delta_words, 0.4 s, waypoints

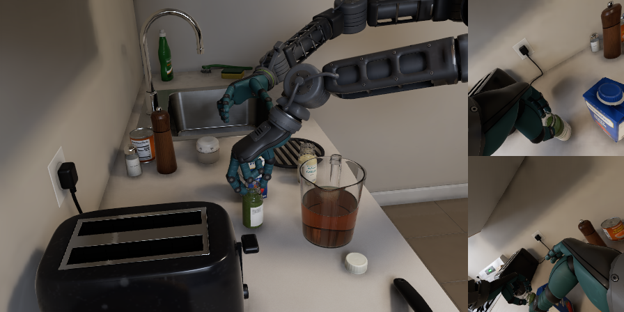R 17 333 895, 11 28 -96, -99 1 -11, 88, tips 15 -5 125, 21 98 125, 4 99 125, -12 99 122. L 18 423 701, 0 100 2, 96 0 27, 26, tips 15 -26 124, 23 -67 125, 7 -67 126, -10 -43 56. Camera 525, -2 45 89, 100 5 0

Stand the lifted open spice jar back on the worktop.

R right 0 tipaway 0 close 1t500500500i500500500m500500500r500500500 L down 5 tipaway 0 close 14t501487497i499507498m500507498r500501501
